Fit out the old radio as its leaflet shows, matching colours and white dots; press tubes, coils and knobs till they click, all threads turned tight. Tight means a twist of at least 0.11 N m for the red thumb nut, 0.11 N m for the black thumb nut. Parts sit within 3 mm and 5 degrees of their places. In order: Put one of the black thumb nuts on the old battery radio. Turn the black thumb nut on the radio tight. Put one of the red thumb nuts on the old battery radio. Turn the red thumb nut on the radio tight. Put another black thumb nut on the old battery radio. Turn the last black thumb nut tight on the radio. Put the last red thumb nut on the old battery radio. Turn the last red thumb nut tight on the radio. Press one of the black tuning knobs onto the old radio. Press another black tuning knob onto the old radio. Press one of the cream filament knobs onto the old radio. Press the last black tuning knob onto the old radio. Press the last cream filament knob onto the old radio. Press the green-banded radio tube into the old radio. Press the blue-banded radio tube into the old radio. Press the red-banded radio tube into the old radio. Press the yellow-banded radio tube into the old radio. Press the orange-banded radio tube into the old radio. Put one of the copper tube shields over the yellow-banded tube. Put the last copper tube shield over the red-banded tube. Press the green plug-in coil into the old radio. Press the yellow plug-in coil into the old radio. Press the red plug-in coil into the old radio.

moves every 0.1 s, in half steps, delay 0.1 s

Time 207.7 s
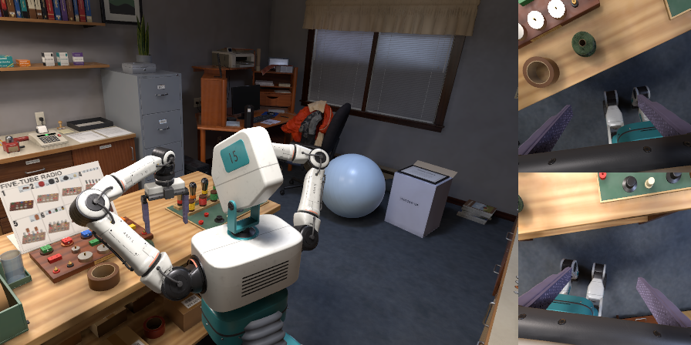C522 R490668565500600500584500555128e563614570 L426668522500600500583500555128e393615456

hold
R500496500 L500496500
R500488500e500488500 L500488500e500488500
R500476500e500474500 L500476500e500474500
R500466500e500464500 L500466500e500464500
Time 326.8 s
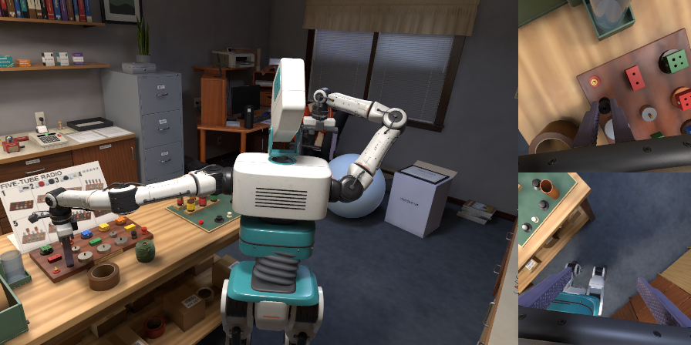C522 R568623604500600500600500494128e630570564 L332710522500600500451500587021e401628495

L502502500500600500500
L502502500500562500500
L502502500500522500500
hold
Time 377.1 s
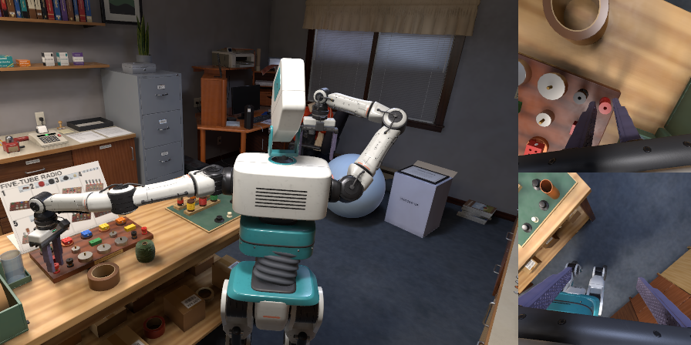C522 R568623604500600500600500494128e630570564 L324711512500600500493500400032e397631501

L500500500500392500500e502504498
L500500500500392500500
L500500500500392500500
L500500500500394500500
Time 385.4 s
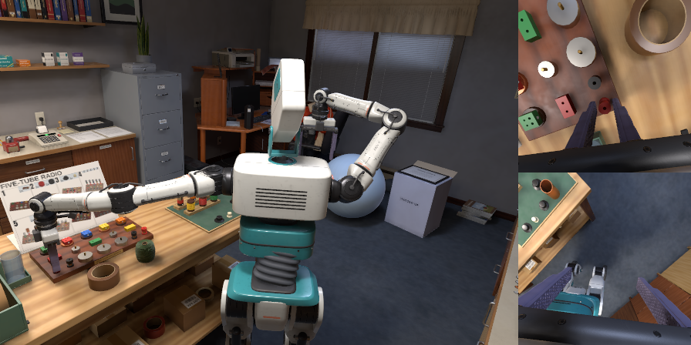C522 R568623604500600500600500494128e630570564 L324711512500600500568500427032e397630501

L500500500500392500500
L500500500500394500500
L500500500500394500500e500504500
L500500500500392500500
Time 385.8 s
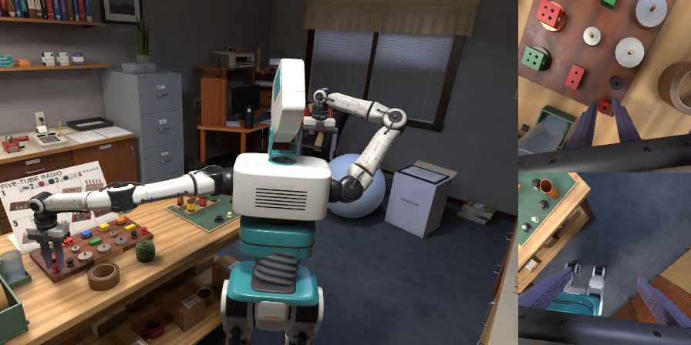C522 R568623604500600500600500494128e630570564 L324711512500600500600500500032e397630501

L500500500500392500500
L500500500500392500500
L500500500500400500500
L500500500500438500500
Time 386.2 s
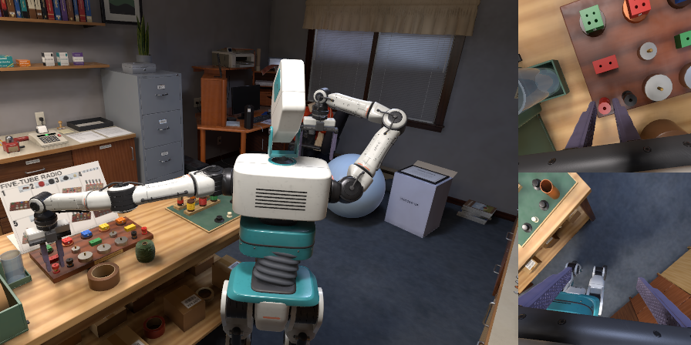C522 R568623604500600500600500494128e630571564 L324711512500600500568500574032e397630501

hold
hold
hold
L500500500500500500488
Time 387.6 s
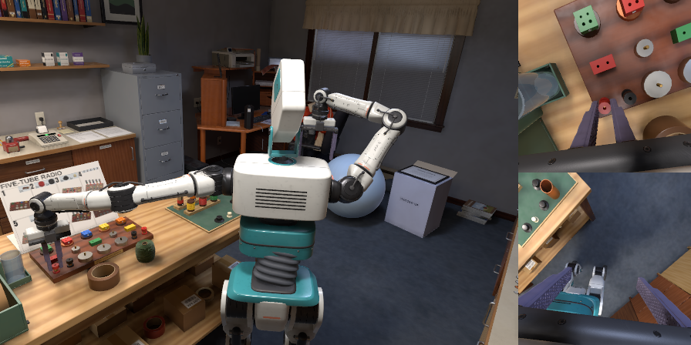C522 R568623604500600500600500494128e630571564 L324711512500600500585500553023e397630501

L500500500500608500500
L500500500500608500500
L500500500500608500500e500506500
L500500500500608500500
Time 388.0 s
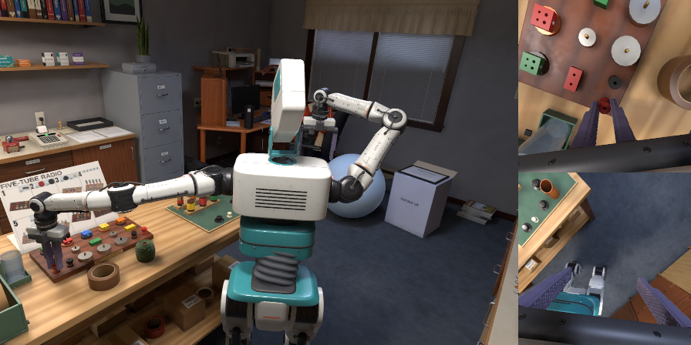C522 R568623604500600500600500494128e630571564 L324711512500600500596500473023e397630501

L500500500500606500500
L500500500500608500500
L500500500500608500500e500506500
L500500500500608500500
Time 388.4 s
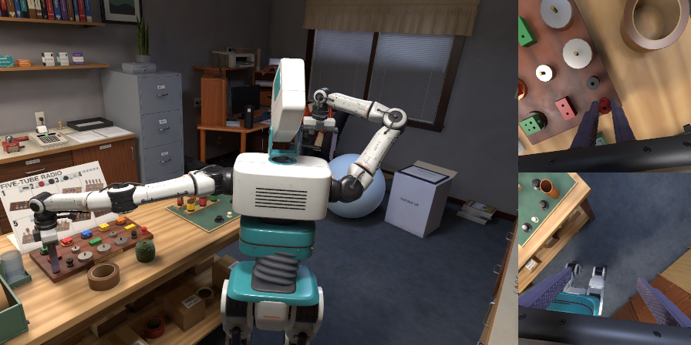C522 R568623604500600500600500494128e630570564 L324711512500600500546500411023e398630501

L500498500500608500500
L500498500500608500500
L500498502500606500500
L500498502500606500500e502506500
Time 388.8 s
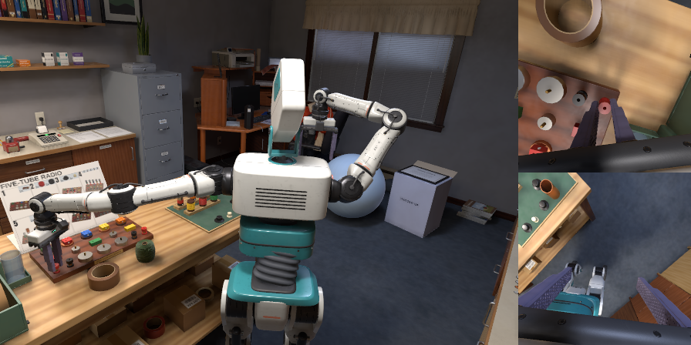C522 R568623604500600500600500494128e630570564 L324711512500600500467500406023e398631501

L500498502500608500500
L500498502500608500500
L500498502500608500500
L500498502500608500500
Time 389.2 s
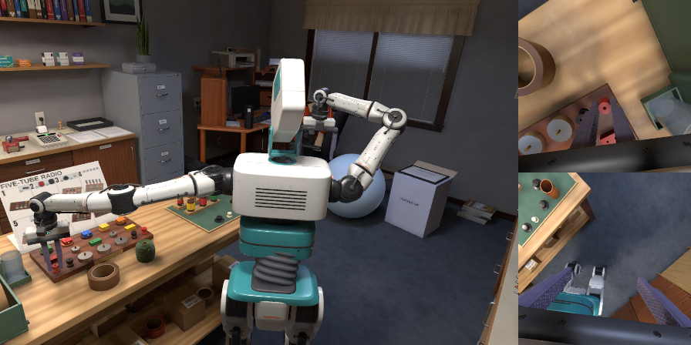C522 R568623604500600500600500494128e630570564 L324711512500600500408500460023e398631501

L500498502500608500500e500506500
L500498502500608500500
L500498502502608500500
L500498502500608500500
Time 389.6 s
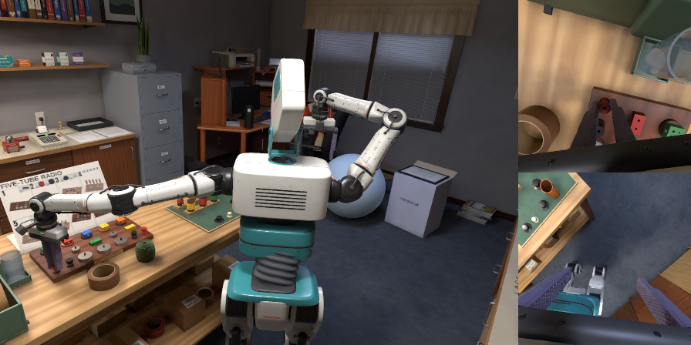C522 R568623604500600500600500494128e630570564 L324711512500600500408500540023e398632501

L500498502500608500500
L500498502500608500500e498506500
L500498502500608500500
L500498502500582500500
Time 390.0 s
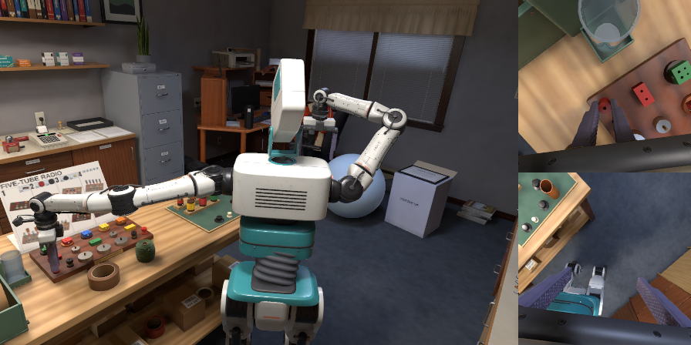C522 R568623604500600500600500494128e630571564 L324711512500600500467500595023e398632501

L500498502500538500500
L500498502500510500500
hold
hold
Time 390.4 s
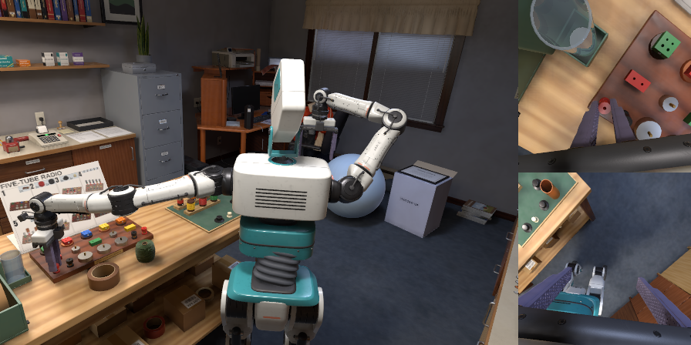C522 R568623604500600500600500494128e630571564 L324711512500600500495500600023e398632501

L500498502500500500510
L500498502500500500509
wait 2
L502498500500498500500
hold
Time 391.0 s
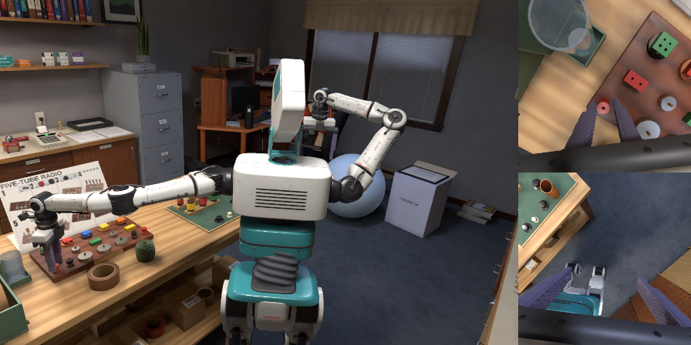C522 R568623604500600500600500494128e630571564 L324711513500600500495500600032e398632501

L500500496500474500500
L500500498500432500500
L500500500500402500500
L500500500500394500500e498504502
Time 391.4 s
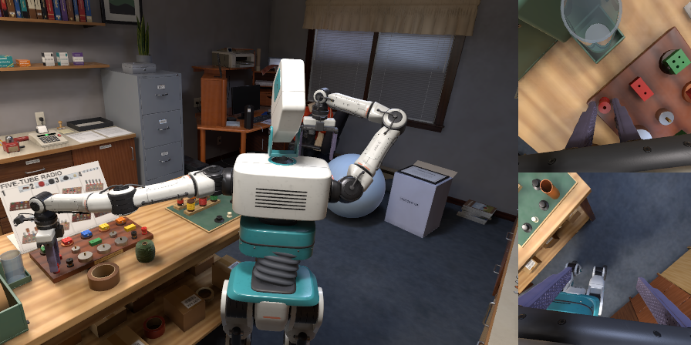C522 R568623604500600500600500494128e630571564 L324711512500600500462500592032e398632501

L500500500500392500500
L500502502502392500500
L500500500500392500500
L500500500500392500500
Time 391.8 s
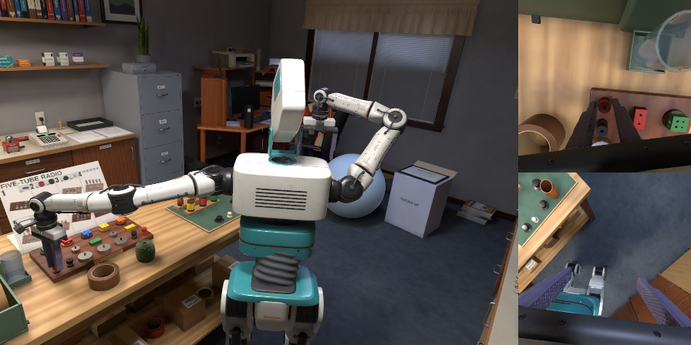C522 R568623604500600500600500494128e630570564 L324711512500600500406500534032e398632501

L500500500500392500500e500504500
L500500498500392500500
L500500498500394500500
L500500500500394500500
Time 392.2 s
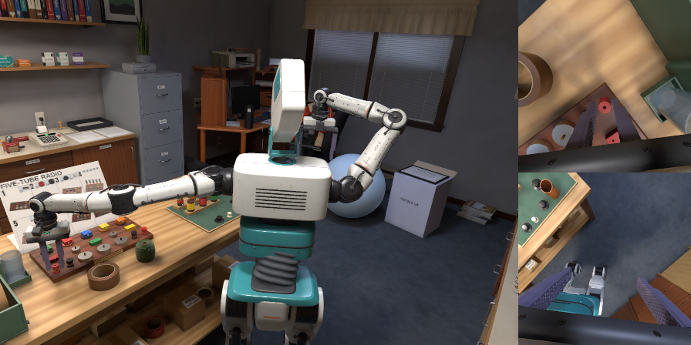C522 R568623604500600500600500494128e630571564 L324711512500600500411500454032e397632502

L500500500500392500500e504502498
L500500500500392500500
L500500500500392500500
L500500500498392500500
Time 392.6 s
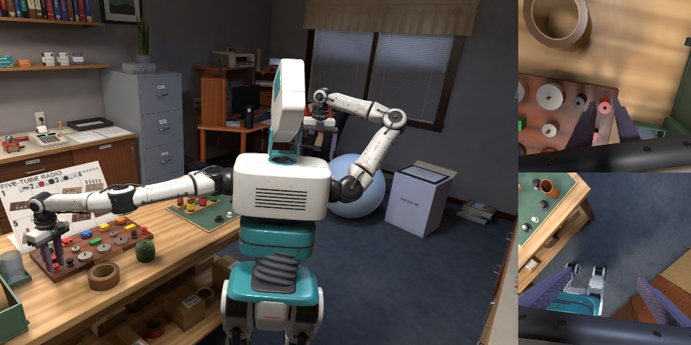C522 R568623604500600500600500494128e630571564 L324711512500600500473500404032e397632502

L500500500500394500500
L500500500500394502500e500502496
L500500498500392500500
L500500500500392500500
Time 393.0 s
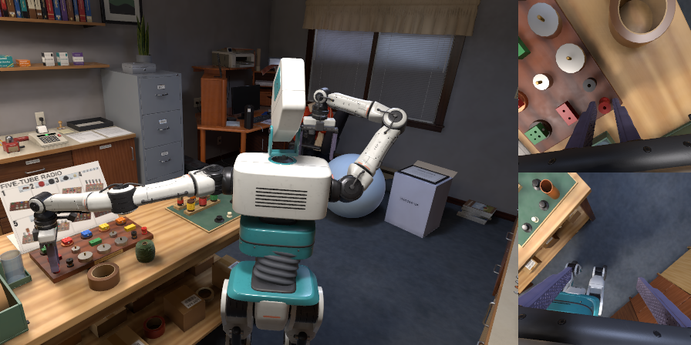C522 R568623604500600500600500494128e630570564 L324711512500600500552500414032e398631501

L500500502498392500500
L500500502500392500500e502502498
L500500500500394500500
L500500498500392500500
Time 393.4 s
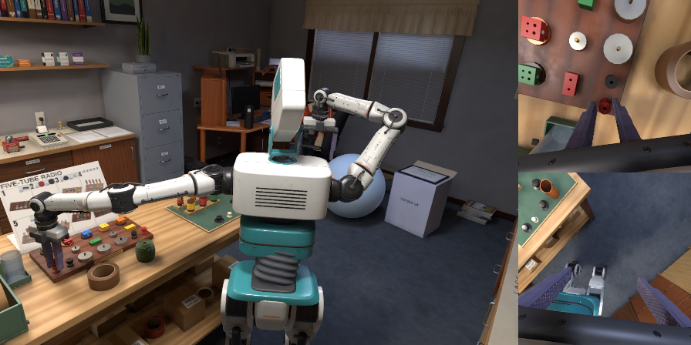C522 R568623604500600500600500494128e630570564 L324711512500600500598500480032e398630501

L500500500500392500500
L500500500500394500500
L500500502500394500500e496504502
L500500500500392500500
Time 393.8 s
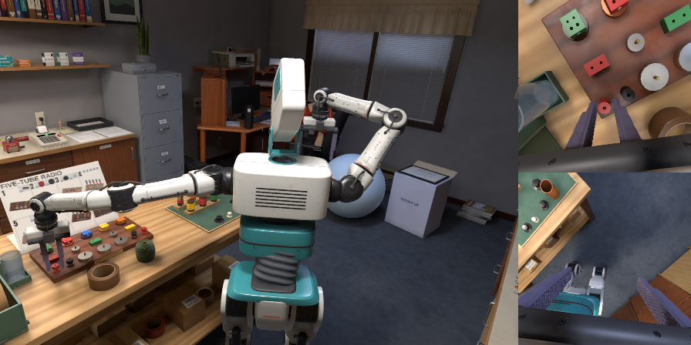C522 R568623604500600500600500494128e630570564 L324711512500600500582500558032e397629501

L500500500500416500500
L500498500500460500500
L500498500
hold
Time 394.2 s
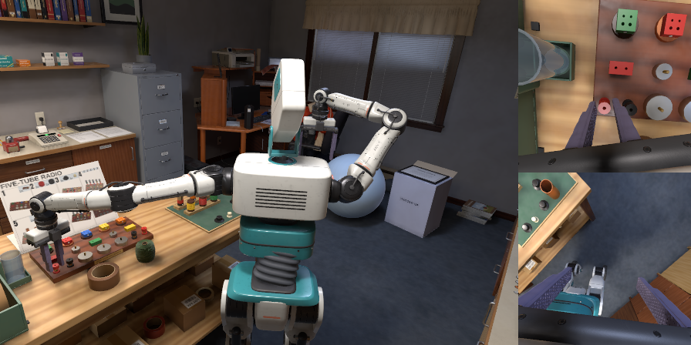C522 R568623604500600500600500494128e630570564 L324711513500600500545500589032e397629502

hold
L500502500500500500487
hold
L500500500
hold
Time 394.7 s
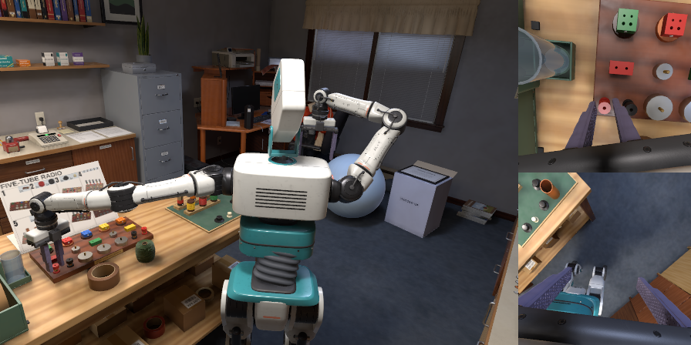C522 R568623604500600500600500494128e630570564 L324711512500600500545500589032e397629501

hold
hold
L500500500500526500500
L500500500500568500495
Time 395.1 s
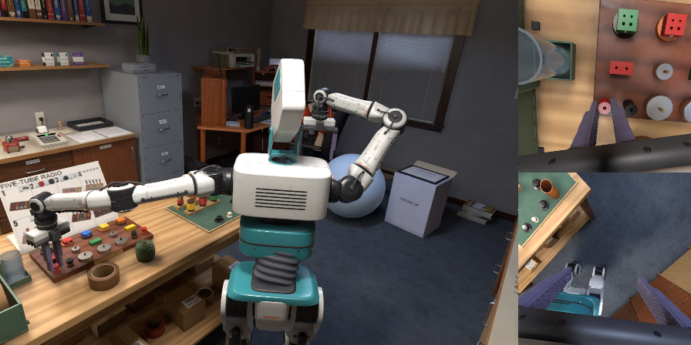C522 R568623604500600500600500494128e630570564 L324711512500600500547500588023e397629501

L500500500500598500500
L500500500500606500500e502508498
L500500500500608500500
L500500500500608500500
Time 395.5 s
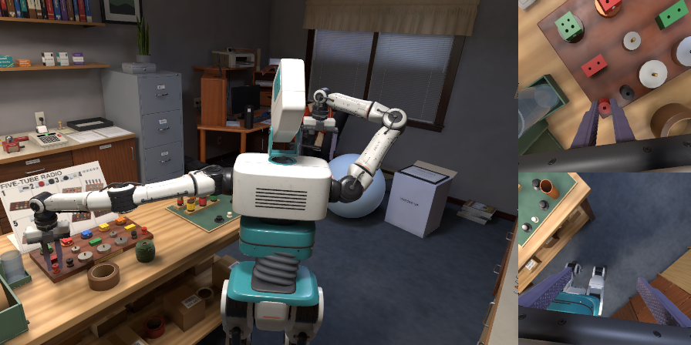C522 R568623604500600500600500494128e630570564 L324711512500600500594500535023e398630501

L500500500500608500500
L500500500500608500500
L500500500500608500500
L500500500500606500500e500510500
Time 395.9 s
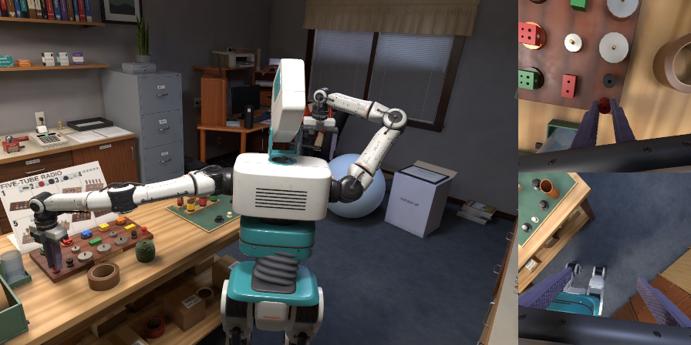C522 R568623604500600500600500494128e630570564 L324711512500600500589500454023e398630501

L500500500500606500500
L500498500500608500500
L500498500500608500500
L500498500500608500500
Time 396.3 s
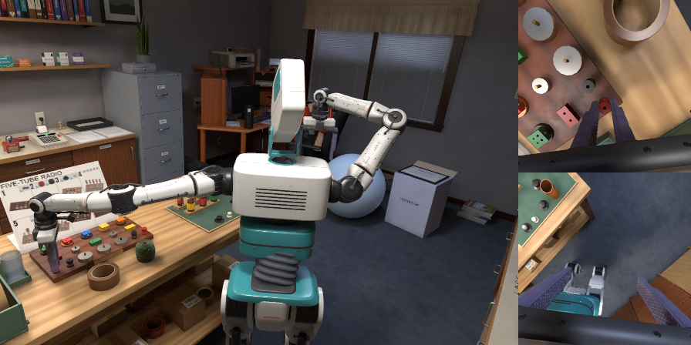C522 R568623604500600500600500494128e630571564 L324711512500600500527500404023e398631501

L500498500500608500500
L500498500500608500500e502506500
L500498502500608500500
L500498502500608500500
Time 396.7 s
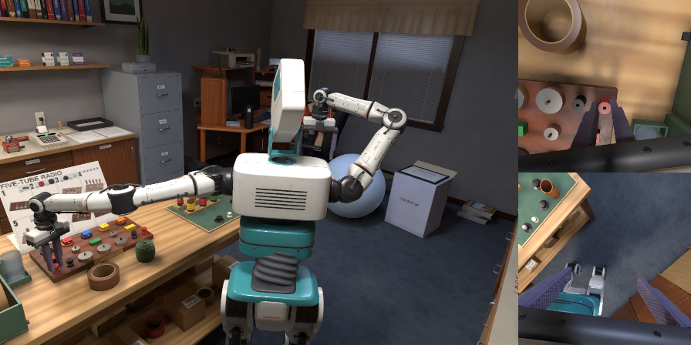C522 R568623604500600500600500494128e630570564 L324711512500600500448500415023e398631501

L500498502500608500500
L500498502500608500500
L500498502500608500500
L500498502500608500500e504506498
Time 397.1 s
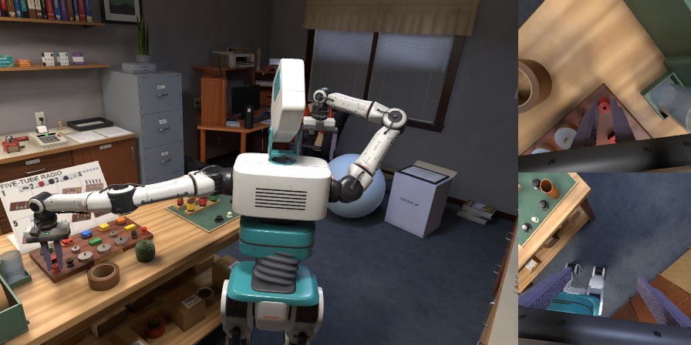C522 R568623604500600500600500494128e630570564 L324711512500600500402500480023e397631501

L500498502500606500500
L500498502502606500500
L500498502502608500500
L500498502500608500500
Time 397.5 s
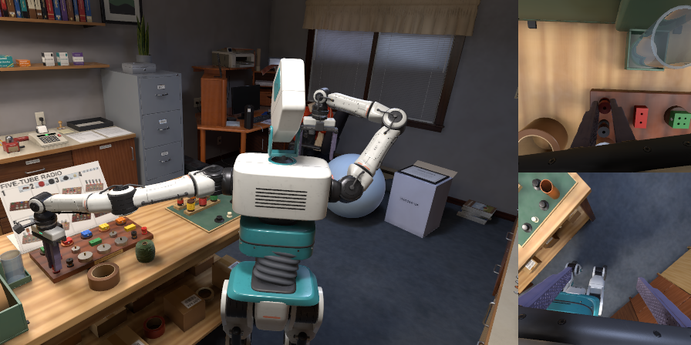C522 R568623604500600500600500494128e630570564 L324711512500600500418500558023e398632501

L500498502500608500500e500504500
L500498502500608500500
L500498502500584500500
L500498502500540500500
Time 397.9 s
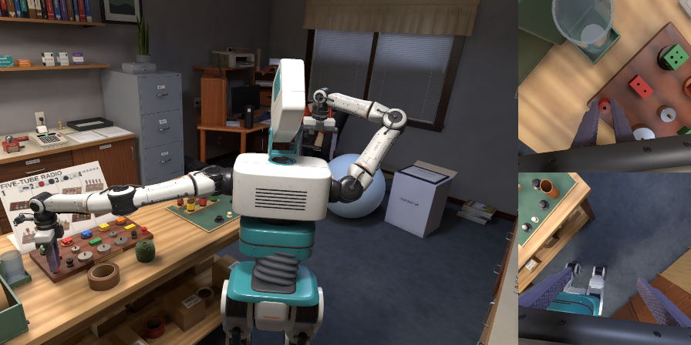C522 R568623604500600500600500494128e630571564 L324711512500600500485500599023e398632501

hold
hold
L500498502500500500510
hold
hold
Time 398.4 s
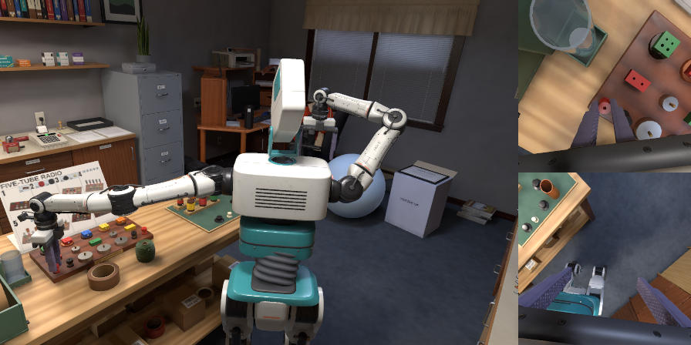C522 R568623604500600500600500494128e630570564 L324711512500600500495500600023e398632501

L502498500500498500500
L502500496500490500500
L500500496500454500500
L500500500500414500500
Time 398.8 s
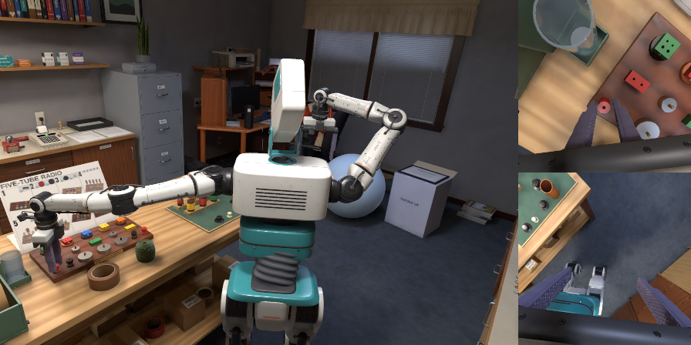C522 R568623604500600500600500494128e630570564 L324711512500600500487500599033e398632501

L500500502500396500500e502504500
L500500500500392500500
L500502498500392500500
L500500500500392500500
